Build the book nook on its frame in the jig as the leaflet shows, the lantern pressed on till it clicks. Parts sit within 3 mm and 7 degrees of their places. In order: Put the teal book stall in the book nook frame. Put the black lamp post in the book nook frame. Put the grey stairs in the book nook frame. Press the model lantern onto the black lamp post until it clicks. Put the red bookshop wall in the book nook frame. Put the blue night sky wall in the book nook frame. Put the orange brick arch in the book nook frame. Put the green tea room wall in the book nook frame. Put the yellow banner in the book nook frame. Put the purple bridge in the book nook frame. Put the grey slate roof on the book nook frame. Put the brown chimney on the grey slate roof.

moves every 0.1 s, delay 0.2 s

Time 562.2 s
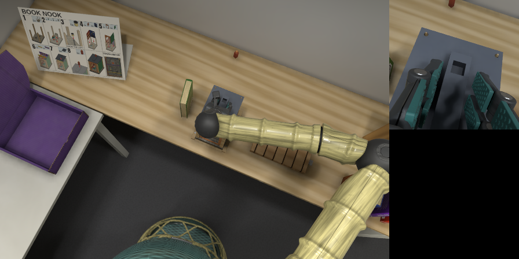C573 R526778359526579556591499458038e622703292

hold
R502497505
R505494511
R509491520
R512489529500499500496
R516489539500497500500
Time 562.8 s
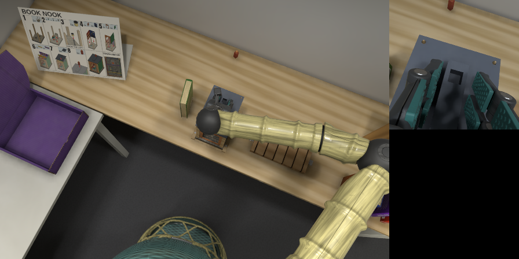C573 R529775364527579556591499458038e623701291

R518492547500494500493
R519501551501490500500e505501496
R518512551502485500500
R516525550502481500500
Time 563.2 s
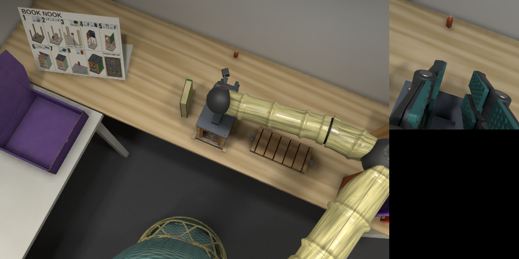C573 R535772380523579557593499464031e623698291

R515532549502477500500
R514537549503475501500
R514539548503474501500
R513539547503474501500e492516506
